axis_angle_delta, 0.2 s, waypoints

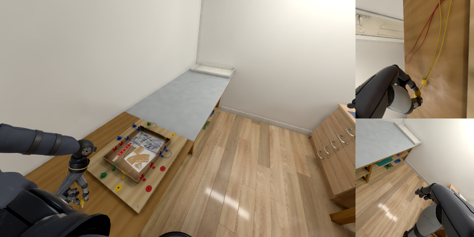R 460 -309 1279, 0 0 -100, 100 0 0, 96, tips 15 -12 123, 21 106 124, 4 106 125, -13 107 122, -28 104 102. L 144 459 868, -32 -52 -79, 70 -70 18, 4, tips 15 -32 124, 16 -58 126, 7 -44 65, -10 -41 58, -21 -41 52. Base. Head 20 40. Camera 130 29 1444, 72 26 -64, 34 -94 0

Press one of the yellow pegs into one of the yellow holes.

right position: 0.0 0.0 0.0
left position: 0.2 -0.1 0.5; rotation: -0.16 -0.53 -0.83 9.0; gripper: 0.0; thumb: 0.1 -1.0 -0.3; index: 0.1 0.8 -0.2; middle: 0.0 -0.1 -0.2; ring: 0.0 0.0 0.0; little: 0.0 -0.1 -0.1
base: 0.0 0.0 0.0
